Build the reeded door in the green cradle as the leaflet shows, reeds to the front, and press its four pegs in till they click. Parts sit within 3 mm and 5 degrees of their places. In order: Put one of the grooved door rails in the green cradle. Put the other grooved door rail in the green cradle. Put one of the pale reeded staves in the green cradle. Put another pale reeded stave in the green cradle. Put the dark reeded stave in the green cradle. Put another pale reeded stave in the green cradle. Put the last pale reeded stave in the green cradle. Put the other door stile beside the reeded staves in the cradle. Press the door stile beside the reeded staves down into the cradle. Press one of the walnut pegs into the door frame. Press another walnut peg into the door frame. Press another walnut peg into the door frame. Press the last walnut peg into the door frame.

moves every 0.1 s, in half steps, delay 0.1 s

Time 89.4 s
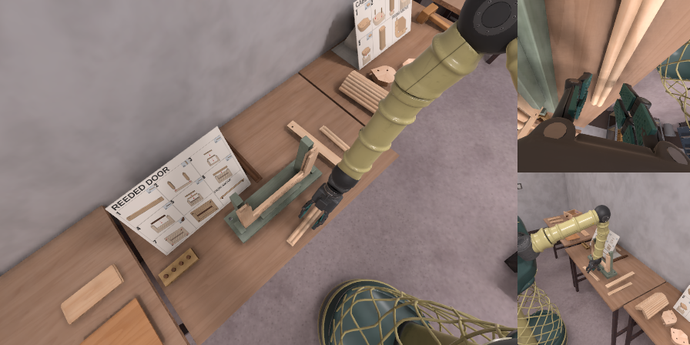C567 R543725300465585461574500433050e591558339

R500520500
hold
R500502498
hold
R500500498500500500460
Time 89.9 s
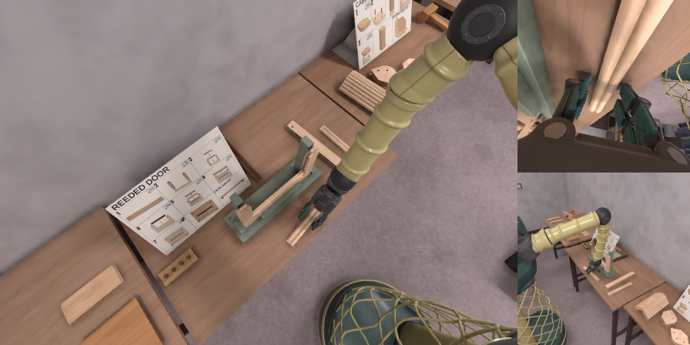C567 R543728300465585461574500433050e590563340

R500500500500500500460
R498500500500500500460
R498498500500500500462
hold
hold
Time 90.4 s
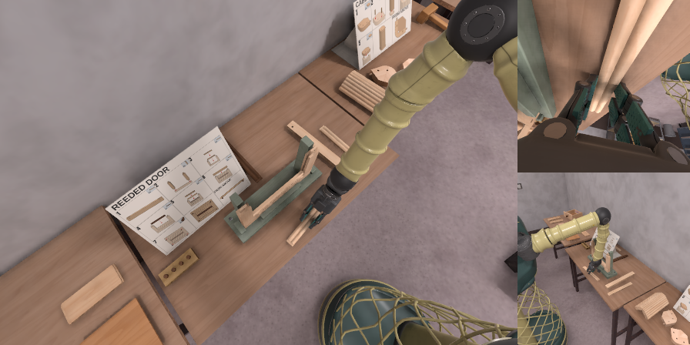C567 R543728300465585461574500433031e589563340

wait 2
R500492498
R498482498502500500500
R492466497504500503500e527478508
R485454494505500507500e542474515
R481452495509498509500e548476518
